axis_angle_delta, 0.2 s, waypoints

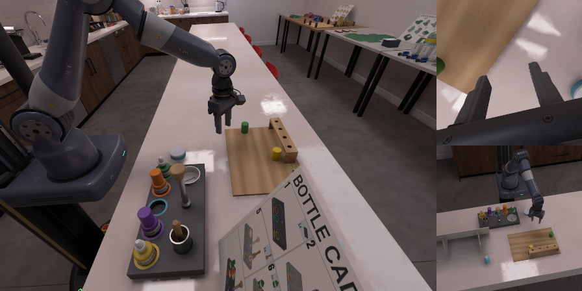R 563 109 107, -1 0 -100, -62 -79 1, 49. Base. Camera 527 -490 508, 2 77 -63, 100 -6 -4

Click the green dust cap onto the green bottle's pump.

position: 7.3 7.3 -1.5; rotation: -0.28 0.09 -0.96 0.5
base: 0.1 0.0 0.0
